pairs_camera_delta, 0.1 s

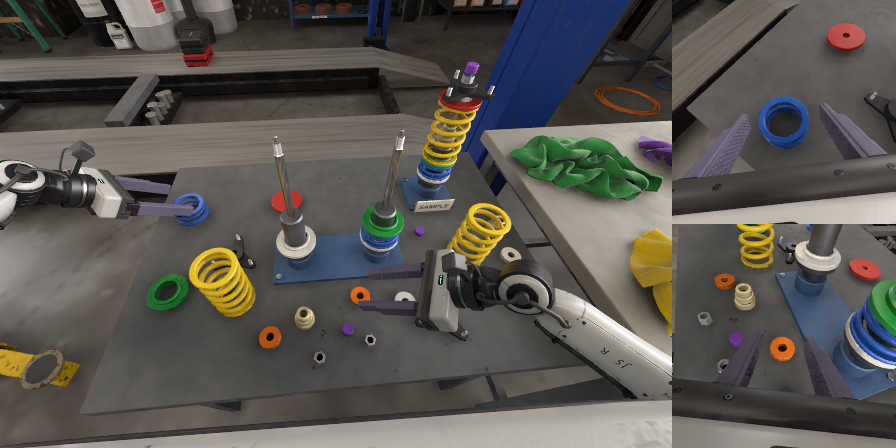R 69 132 541, -74 18 64, 33 -74 58, 58. L -397 -60 664, 47 2 88, 75 52 -41, 100. Base. Head -3 52. Camera 1282, 0 -61 -79

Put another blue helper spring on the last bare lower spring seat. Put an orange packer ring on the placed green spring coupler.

R: position x=+0 y=+0 z=+0 | L: position x=-2 y=+0 z=+1 rotation rx=+0.0 ry=-0.5 rz=+0.0 | base forward=+0 left=+0 turn_left=+0.0
